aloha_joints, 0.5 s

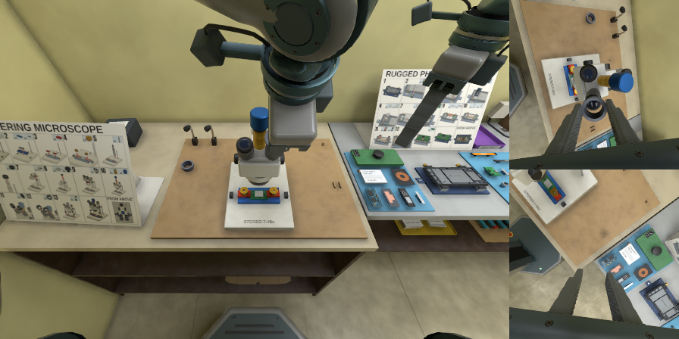R joints 127 59 -102 119 -64 98 15, 467 -324 299, 0 0 -100, 70 -72 0, 43. L joints 128 9 -86 127 99 -89 28, 427 -43 325, 50 0 -87, 87 -1 50, 45. Torso joints 617. Base. Head 0 48. Camera 133 -2 561, 67 0 -74, 0 -100 0
[2.229, 0.151, -1.509, 2.215, 1.722, -1.553, 0.484, 0.35, 2.222, 1.037, -1.785, 2.076, -1.119, 1.719, 0.264, 0.33, 0.617, 0.000, 0.000, 0.000, 0.001, 0.835]

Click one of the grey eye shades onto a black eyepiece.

[2.226, 0.149, -1.513, 2.220, 1.715, -1.550, 0.489, 0.25, 2.223, 1.038, -1.785, 2.077, -1.119, 1.719, 0.264, 0.33, 0.617, 0.000, 0.000, 0.000, -0.002, 0.834]
